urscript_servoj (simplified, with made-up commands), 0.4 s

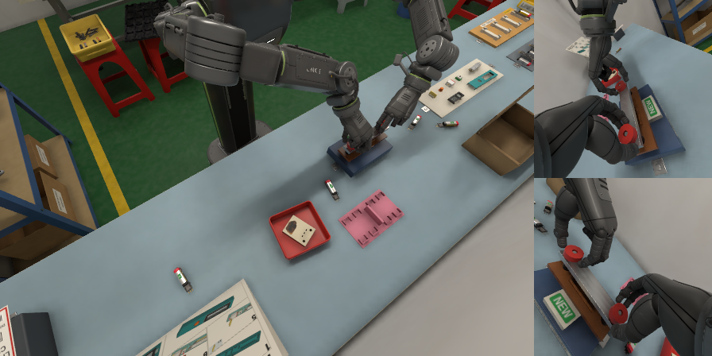R joints 116 13 -123 102 69 -53 91, 539 17 99, 0 0 -100, 99 16 0, 31, tips 8 17 104, 21 60 106, 4 61 105, -8 34 49, -18 34 44. L joints 98 46 -103 89 121 -54 -47, 549 141 99, 0 0 -100, -20 98 0, 32, tips 14 -17 104, 20 -61 105, 5 -62 106, -8 -33 50, -18 -34 44. Torso joints 646. Base. Camera 703 -424 675, -36 28 -89, 63 78 -1
right: servoj([2.0313, 0.2341, -2.1427, 1.7870, 1.1981, -0.9304, 1.5838])
right: rq_move(157)
right: set_thumb([0.008, 0.017, 0.104])
right: set_index([0.021, 0.060, 0.106])
right: set_middle([0.004, 0.061, 0.105])
right: set_ring([-0.008, 0.034, 0.049])
right: set_little([-0.018, 0.034, 0.044])
left: servoj([1.7041, 0.7959, -1.7938, 1.5483, 2.1184, -0.9485, -0.8132])
left: rq_move(155)
left: set_thumb([0.014, -0.017, 0.104])
left: set_index([0.020, -0.061, 0.105])
left: set_middle([0.005, -0.062, 0.106])
left: set_ring([-0.008, -0.033, 0.050])
left: set_little([-0.018, -0.034, 0.044])
set_torso([0.646])
set_base([0.000, 0.000, 0.0000])

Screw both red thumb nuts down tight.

right: servoj([1.9623, 0.3830, -2.1058, 1.7352, 1.4567, -0.5887, 0.6861])
right: rq_move(142)
right: set_thumb([0.013, 0.015, 0.104])
right: set_index([0.020, 0.063, 0.105])
right: set_middle([0.005, 0.063, 0.105])
right: set_ring([-0.008, 0.034, 0.053])
right: set_little([-0.018, 0.033, 0.049])
left: servoj([1.9556, 0.8158, -2.1017, 1.8784, 1.3912, -0.6862, 0.5827])
left: rq_move(143)
left: set_thumb([0.013, -0.014, 0.104])
left: set_index([0.020, -0.063, 0.105])
left: set_middle([0.005, -0.064, 0.105])
left: set_ring([-0.009, -0.034, 0.054])
left: set_little([-0.018, -0.033, 0.049])
set_base([0.000, 0.000, 0.0004])
